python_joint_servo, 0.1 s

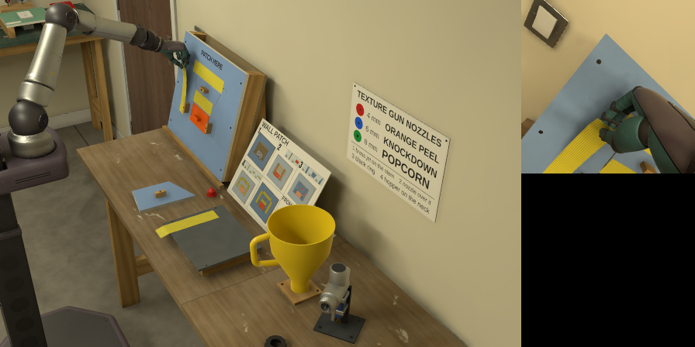R joints -44 47 -19 70 -50 24 76, 717 317 327, 35 -4 -94, 94 0 35, 0, tips 15 41 124, 24 53 125, 7 51 125, -10 43 56, -22 42 51. Torso joints 838. Base. Camera -215 -1934 1334, 42 74 -53, 87 -49 1
arm.servo_j([-0.762, 0.826, -0.328, 1.219, -0.878, 0.423, 1.318])
arm.gripper.move(0.000)
arm.move_thumb(0.015, 0.041, 0.124)
arm.move_index(0.024, 0.053, 0.125)
arm.move_middle(0.007, 0.051, 0.125)
arm.move_ring(-0.010, 0.043, 0.056)
arm.move_little(-0.022, 0.042, 0.051)
torso.move(0.838)
base.move(0.000, 0.000, 0.000)

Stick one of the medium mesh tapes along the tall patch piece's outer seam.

arm.servo_j([-0.741, 0.818, -0.311, 1.229, -0.876, 0.390, 1.296])
arm.move_thumb(0.014, 0.053, 0.119)
arm.move_index(0.022, 0.048, 0.123)
arm.move_middle(0.005, 0.044, 0.121)
